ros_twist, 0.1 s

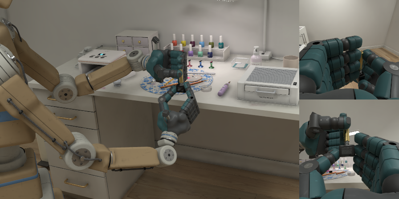R 676 -18 108, 55 58 60, 75 -66 -5, 31, tips 0 -35 180, 43 22 183, 14 22 183, -14 22 183, -43 22 183. L 700 9 186, 44 -90 2, -90 -44 5, 4, tips 0 45 180, 43 15 161, 14 15 161, -14 15 161, -43 15 161. Camera 142 -1369 719, 26 88 -40, 94 -32 -9

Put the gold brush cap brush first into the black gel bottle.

right_twist: {linear: {x: 0.000, y: 0.000, z: 0.000}, angular: {x: 0.00, y: 0.00, z: 0.00}}
right_gripper: {position: 0.016}
right_thumb: {thumb_x: 0.000, thumb_y: 0.000, thumb_z: 0.000}
right_index: {index_x: 0.000, index_y: 0.000, index_z: 0.000}
right_middle: {middle_x: 0.000, middle_y: 0.000, middle_z: 0.000}
right_ring: {ring_x: 0.000, ring_y: 0.000, ring_z: 0.000}
right_little: {little_x: 0.000, little_y: 0.000, little_z: 0.000}
left_twist: {linear: {x: -0.003, y: -0.002, z: -0.010}, angular: {x: 0.00, y: 0.00, z: 0.00}}
left_gripper: {position: 0.000}
left_thumb: {thumb_x: 0.000, thumb_y: 0.000, thumb_z: 0.000}
left_index: {index_x: 0.000, index_y: 0.000, index_z: 0.000}
left_middle: {middle_x: 0.000, middle_y: 0.000, middle_z: 0.000}
left_ring: {ring_x: 0.000, ring_y: 0.000, ring_z: 0.000}
left_little: {little_x: 0.000, little_y: 0.000, little_z: 0.000}
